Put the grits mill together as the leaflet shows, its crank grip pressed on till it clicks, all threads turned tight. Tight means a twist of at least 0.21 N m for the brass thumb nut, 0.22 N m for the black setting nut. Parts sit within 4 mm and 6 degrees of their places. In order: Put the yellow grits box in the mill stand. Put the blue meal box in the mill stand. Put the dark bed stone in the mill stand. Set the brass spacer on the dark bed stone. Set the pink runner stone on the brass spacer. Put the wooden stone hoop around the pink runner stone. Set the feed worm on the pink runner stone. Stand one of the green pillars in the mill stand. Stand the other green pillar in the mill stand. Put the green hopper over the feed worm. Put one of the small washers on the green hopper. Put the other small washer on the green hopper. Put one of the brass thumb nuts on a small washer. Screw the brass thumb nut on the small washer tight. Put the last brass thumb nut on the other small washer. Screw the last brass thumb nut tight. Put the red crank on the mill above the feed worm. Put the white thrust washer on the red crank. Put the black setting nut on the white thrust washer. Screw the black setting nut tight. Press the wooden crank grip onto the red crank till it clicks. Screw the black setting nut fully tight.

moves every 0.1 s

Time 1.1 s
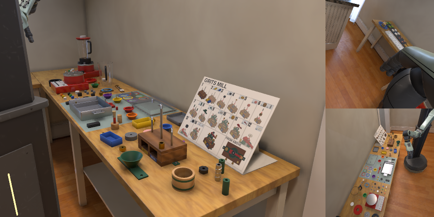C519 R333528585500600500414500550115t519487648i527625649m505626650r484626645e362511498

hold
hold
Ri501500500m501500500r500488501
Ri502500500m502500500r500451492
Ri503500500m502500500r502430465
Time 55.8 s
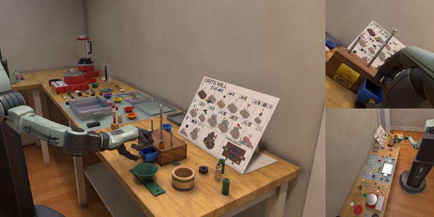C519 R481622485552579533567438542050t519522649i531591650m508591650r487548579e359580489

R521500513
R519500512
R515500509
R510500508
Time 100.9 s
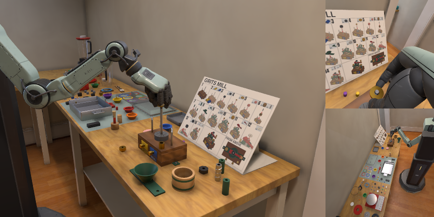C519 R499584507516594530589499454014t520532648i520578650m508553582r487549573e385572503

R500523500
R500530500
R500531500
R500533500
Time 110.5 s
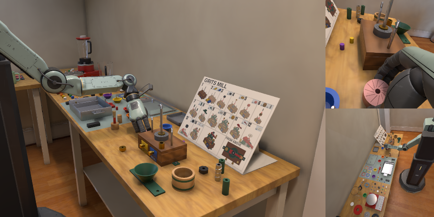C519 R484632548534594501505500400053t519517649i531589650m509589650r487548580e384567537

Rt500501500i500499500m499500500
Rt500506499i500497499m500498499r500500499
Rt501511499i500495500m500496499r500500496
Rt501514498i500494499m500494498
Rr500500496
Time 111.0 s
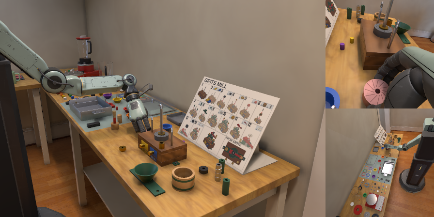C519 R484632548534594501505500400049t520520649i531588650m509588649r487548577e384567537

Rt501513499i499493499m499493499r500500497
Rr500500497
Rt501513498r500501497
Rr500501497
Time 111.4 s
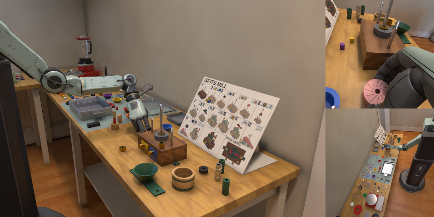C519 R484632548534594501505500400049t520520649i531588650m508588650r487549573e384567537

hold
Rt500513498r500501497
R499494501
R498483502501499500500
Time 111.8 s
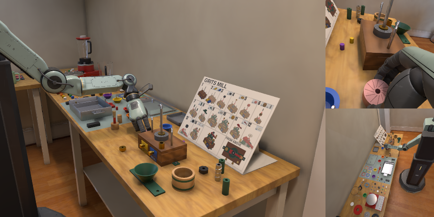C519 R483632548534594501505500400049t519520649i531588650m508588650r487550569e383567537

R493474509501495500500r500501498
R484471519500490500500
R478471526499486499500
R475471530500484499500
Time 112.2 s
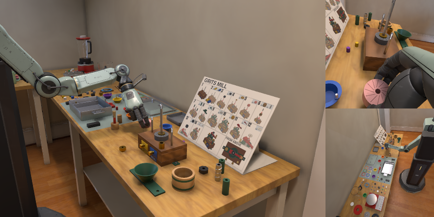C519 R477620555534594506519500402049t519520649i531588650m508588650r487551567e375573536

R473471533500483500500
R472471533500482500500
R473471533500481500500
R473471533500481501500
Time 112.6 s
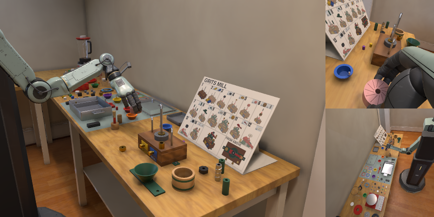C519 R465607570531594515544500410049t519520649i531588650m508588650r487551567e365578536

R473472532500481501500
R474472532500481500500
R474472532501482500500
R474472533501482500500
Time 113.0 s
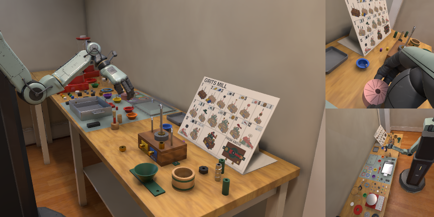C519 R453595584525594523568500426049t519520649i531588650m508588650r487551567e359580537

R474471533500481500500
R474471533500481500500
R474471533500482501500
R474471533501482501500
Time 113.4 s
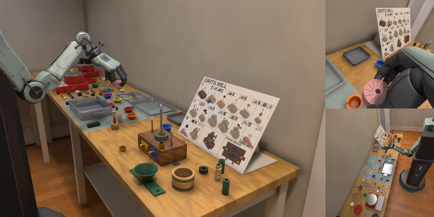C519 R441582599518594529585500448049t519520649i531588650m508588650r487551567e357580542

R475473531501483500500
R478476527500485500500
R482480523500488501500
R487485517501491501500
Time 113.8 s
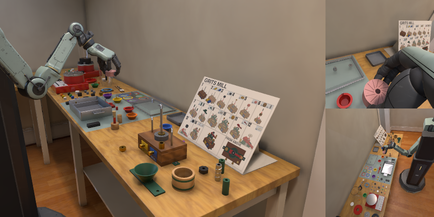C519 R430572611511594532595500469049t519520649i531588650m508588650r487551567e356577547

R492490511501494500500
R496495504500497500500
hold
hold
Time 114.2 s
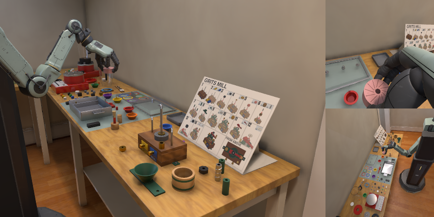C519 R428569614509594533597500474049t519520649i531588650m508588650r487551567e357576549

R500500500
hold
R500500500
R500500500
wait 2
R500499500 B501500500
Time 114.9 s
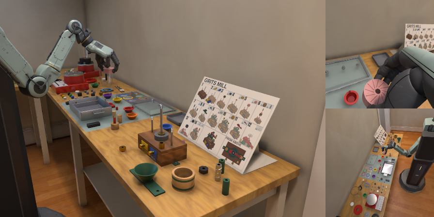C519 R428569614509594533597500474049t519520649i531588650m508588650r487551567e356576549

B505500499
B512500499
B520500499
B527500499
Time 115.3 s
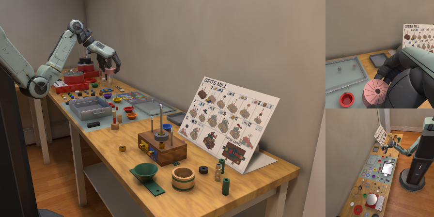C519 R432569609509594533596500474049t519520649i531588650m508588650r487551567e359576545

B533500498
B538500498
B544500498
B549500498
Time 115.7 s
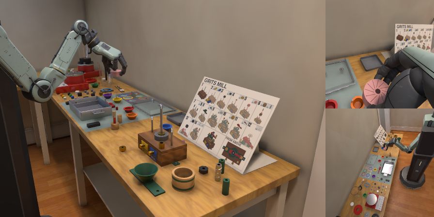C519 R442569594509594533596500473049t519520649i531588650m508588650r487551567e369576531

B554500497
B557500497
B560500497
B562500497
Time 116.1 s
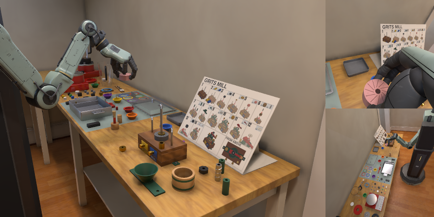C519 R457569571509594533596500472049t519520649i531588650m508588650r487551567e383576510

B563500497
B564500497
B563500496
B562500496
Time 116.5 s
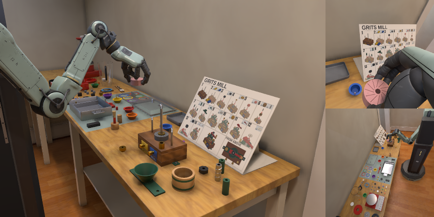C519 R474569547510594533596500472049t519520649i531588650m508588650r487551567e398576486

B560500497
B557500498
Rt502513499i499492499m501493498r500501500 B553500497
B549500497
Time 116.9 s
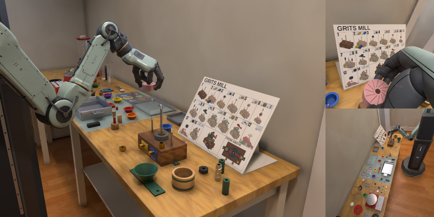C519 R488569525510594533596500471049t519520649i531587650m508588650r487552567e412576465

B544500498
B539500498
B533500498
B526500499
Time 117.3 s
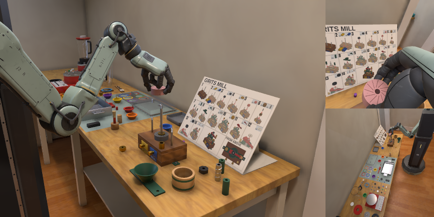C519 R497569511510594533595500470049t520520649i531587650m509587650r487552567e422576450

B519500499
B512500500
hold
hold
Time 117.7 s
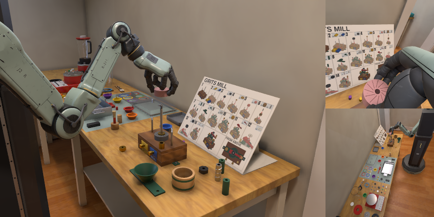C519 R499569507510594533595500470049t520520649i531587650m509587650r487552567e425576445

hold
hold
hold
hold
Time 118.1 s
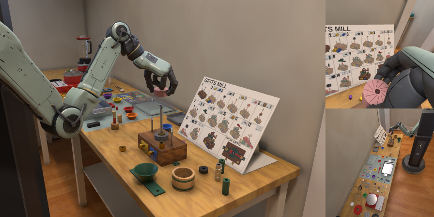C519 R499569507510594532595500470049t520519649i531587650m509587650r487552567e425576445

hold
hold
R499508499
R500515497
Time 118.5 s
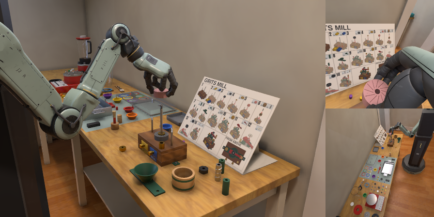C519 R499572507510594532595500470049t520519649i531587650m509587650r487552567e424577444

R500517497
R500513499
R499508500
hold
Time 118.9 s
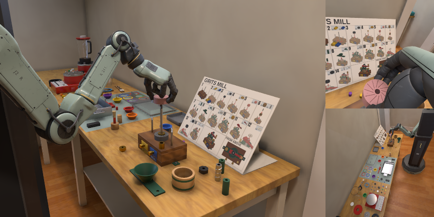C519 R499577507510594532595500470049t520519649i531587650m509587650r487552567e422579441

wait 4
R500498500
hold
hold
hold
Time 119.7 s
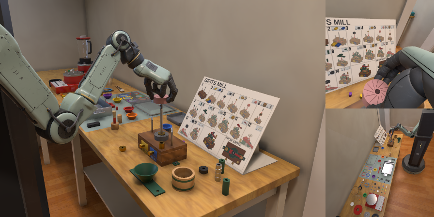C519 R499576507510594532595500470049t520519649i531587650m509587650r487552567e422579441

R500501499
R500503499
R501504499499500500500
R501505499
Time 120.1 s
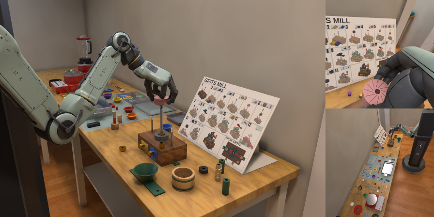C519 R499578507510594532595500470049t520519649i531587650m509587650r487552567e422579441

R500504499
R499504499t500514498i499493499m499494498
R500504500
R500504500
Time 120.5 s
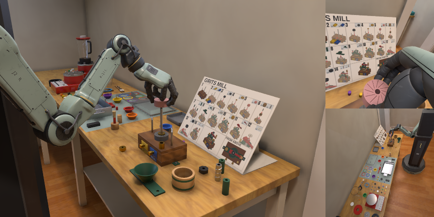C519 R499580507510594532595500470049t519519649i530587650m508587650r487552567e421580440

hold
hold
hold
R500509500
R500519500
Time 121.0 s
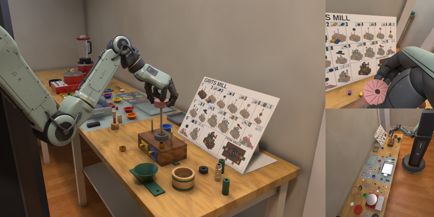C519 R499582507510594532595500470049t519519649i530587650m508587650r487552567e421580439

R500525499
R500527500
R500528500500500500500
R500528500
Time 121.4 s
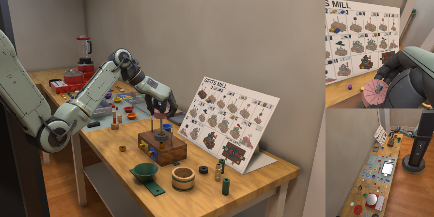C519 R499593507510594531596500470048t519520649i530587650m508587649r487552567e417583435

R500528499
R500526499500500500500
R500523499
R500518500
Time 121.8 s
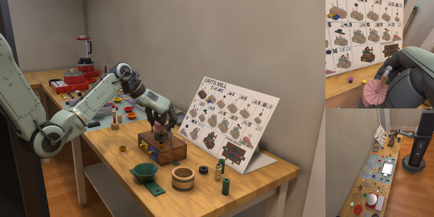C519 R499605507510595531596500470048t519519649i530587650m508587649r487552567e414585431

R500513500
R500509500
R500504500
hold
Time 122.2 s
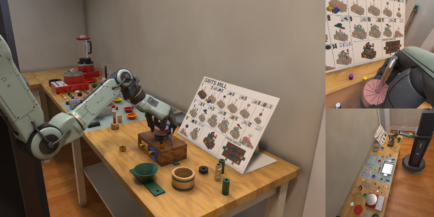C519 R499610507510594531596500470048t519520649i530587650m508587649r487552567e414585430

hold
R500500500t501510499i500495499m500496499
Rt500504500i500498500m500499500
Rt500499500i500501500m500501500
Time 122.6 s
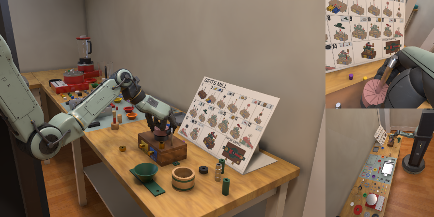C519 R499610507510594531596500470049t519519649i531587650m508587650r487552567e413585430

hold
Rt500499500i500501500m500501500
Ri500501500m500501500
Rt500497500i500503500m500503500
Rt500495500i500508500m500507500r500498503
Rt501493499i500511499m500510500r500497507
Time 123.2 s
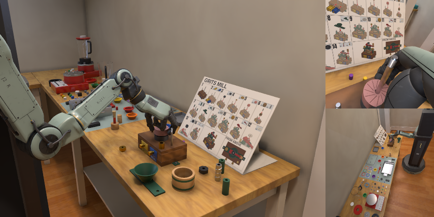C519 R499610507510594531596500470061t519514649i531594650m508594650r487551569e414585430

Rt501496499r500497508
Rt501500500i500504500r500499507
Rr500500505
Rt500501500r500500504
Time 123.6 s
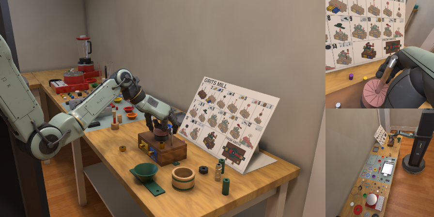C519 R499610507510594531596500470069t520512649i531600650m508599650r487549578e414585430

Ri500499500
R500498499
R502488497500499500500
R505479492500497500500t500499500i500502500m500502500
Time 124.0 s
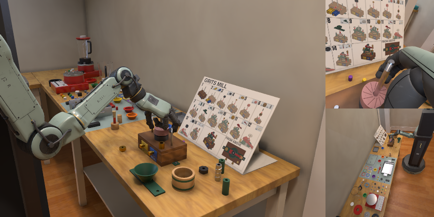C519 R500606506509594532596500472068t520512648i531600650m508599650r487548580e414585430

R513479478500493500500t500495500i500505500m500506500
R521483464500489500500t500492500i500509500m500509500
R525486455501486500500t500491500i500508500m500509500
R525488452501485500500
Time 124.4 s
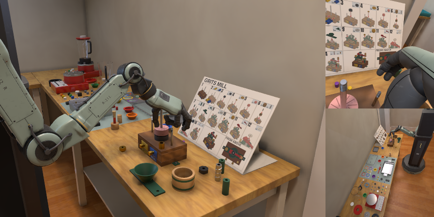C519 R509599490503594533599500489086t520504649i531609650m508609650r487548580e416586424

R522492451500485500500
R518497450500485500500i500501500
R512505449500485500500
R507512448500485500500
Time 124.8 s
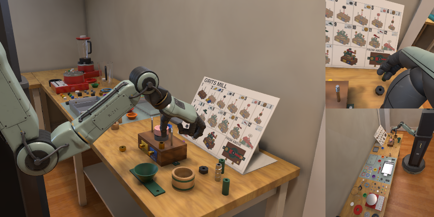C519 R516599468495594533599500513090t520502648i531610650m508610650r487548580e418587414

R503517449500485500500
R500520452500486500500
R498520459500488500500
R498516466500490500500
